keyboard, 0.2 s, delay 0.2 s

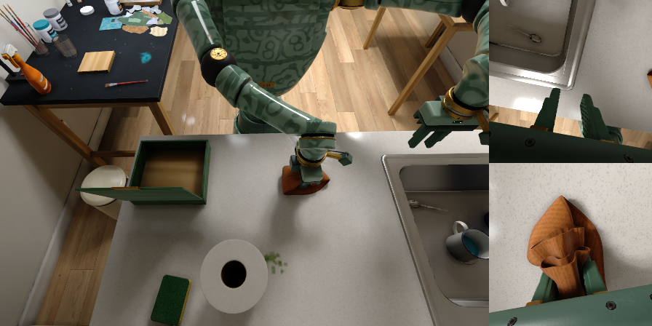R 147 645 315, 1 100 0, 6 0 -100, 28. L 420 509 343, -1 100 0, -100 -1 1, 30. Base. Camera 662, -3 87 50, 100 3 0

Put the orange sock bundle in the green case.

R> a1 r7 x6
